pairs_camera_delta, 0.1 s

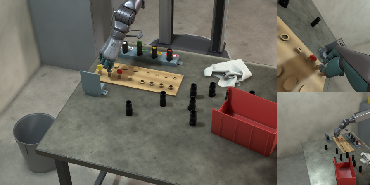R -123 -104 1867, -22 68 70, -32 63 -71, 0, tips 16 43 122, 16 59 122, 6 37 85, -9 31 74, -17 31 65. Base. Camera 1192, -3 -75 -66

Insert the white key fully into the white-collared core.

position x=+0 y=-3 z=-2 thumb thumb_x=+1 thumb_y=+21 thumb_z=-9 index index_x=+2 index_y=-13 index_z=-4 middle middle_x=+0 middle_y=-2 middle_z=-4 ring ring_x=+0 ring_y=-1 ring_z=-4 little little_x=+1 little_y=+0 little_z=-4
